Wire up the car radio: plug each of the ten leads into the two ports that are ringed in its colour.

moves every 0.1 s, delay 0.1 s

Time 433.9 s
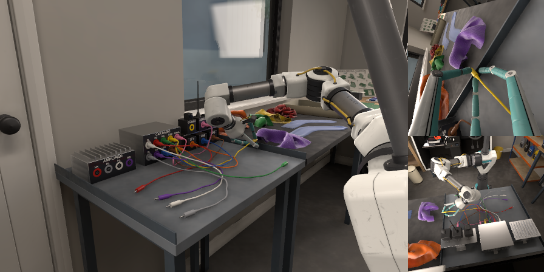C515 R551582528556554563464584459018t500481699i512507699m489506700e597518482

Ri496498500m505498500
Ri496498500m504497500
Ri496498500m504497500
Rt500501500i496498500m505497500
Ri496498500m500500499
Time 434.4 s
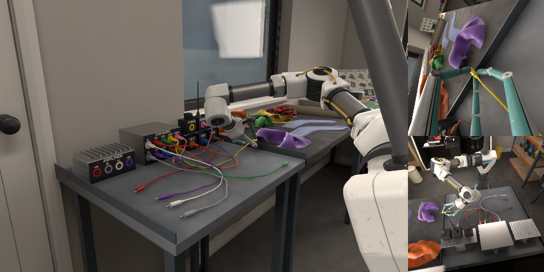C515 R551582528556554563464584459011t500479700i507504699m494504700e597518482

Ri496498500
Rt500504499i497498499m506497498
Rt500508497i493496496m512493496
Rt500506498i496497497m509495497
Ri494497498m506496498
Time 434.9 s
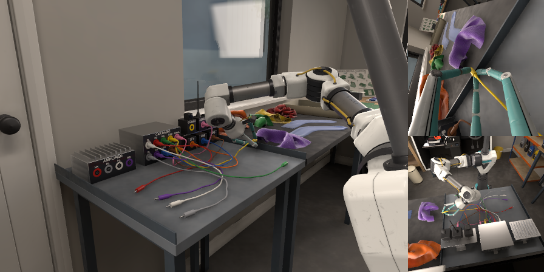C515 R551582528556554563464584459008t500480699i506503699m496503699e597518482

R500499498501500499500i494497498m505495498e495499499
R500499498503500498500e492496498
R499496498504500497500e489494496
R499492498504500496500t500506499m506495497e489494495
R500492498i493497497m507495497e492496497
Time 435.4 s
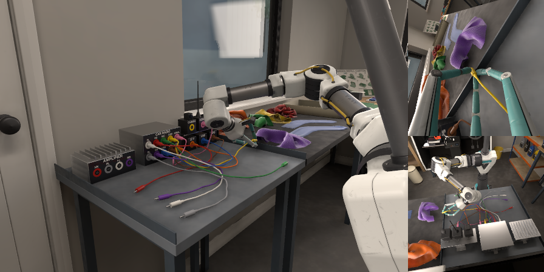C515 R551581528557551565467586462008t500481699i506502699m496503700e596517481

hold
hold
hold
hold
hold
Rt500506498m508494497
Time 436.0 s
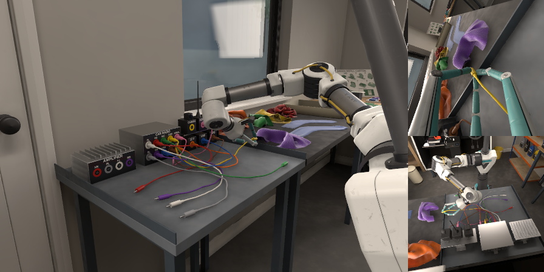C515 R551580528558549565468587463007t500481699i506502699m496503699e594515480

Ri492496497
hold
R500496498501497500500t500509498i489494495m511492495
R497492495501490499500t500513496i484491492m516489492
R494487493502483499500i483491492m517489492
